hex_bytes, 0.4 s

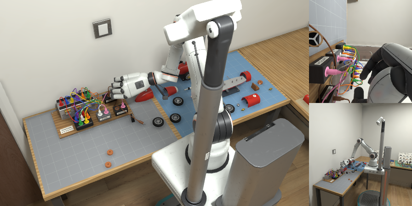R -203 1155 1174, -75 51 43, -61 -25 -76, 9, tips 24 45 155, 25 89 157, 9 61 105, -14 57 94, -30 56 85. Base. Camera 1269, -1 73 69, 100 1 0

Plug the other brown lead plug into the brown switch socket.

9A68A65B764CD2682AEF6800800800800800800800800800800800800800800800800800800
